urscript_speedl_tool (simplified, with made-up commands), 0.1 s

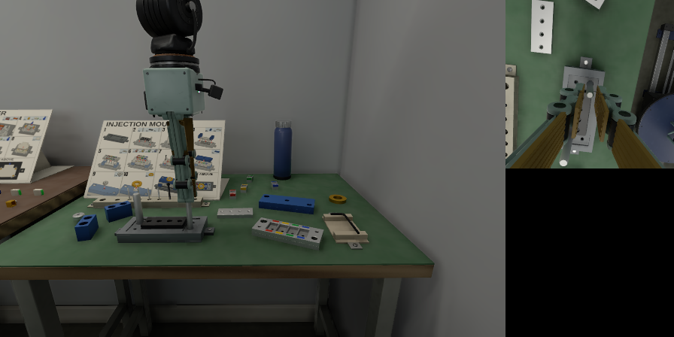R -144 193 504, 1 100 0, 0 0 -100, 18. Base. Camera 1089, 0 28 96, 100 1 0

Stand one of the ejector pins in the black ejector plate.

speedl(in_tool([-0.098, -0.085, -0.093, 0.00, 0.00, 0.00]), a=5)
rq_move(229)
set_base([0.000, 0.000, 0.00])
